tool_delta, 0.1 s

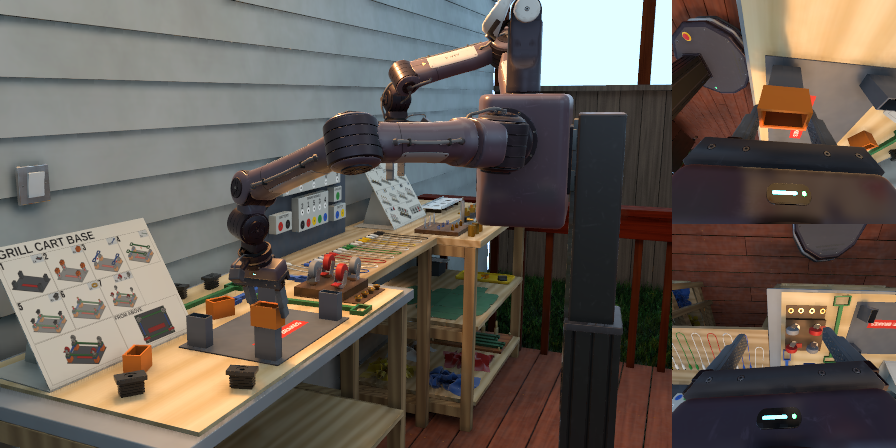R 168 215 1990, 0 100 0, -34 0 -94, 110. L -144 446 1451, 16 94 31, -90 1 44, 62. Base. Camera 564, 0 18 98, 100 0 0

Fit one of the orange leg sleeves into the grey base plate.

R500500500500500500500 L504500510500500500494
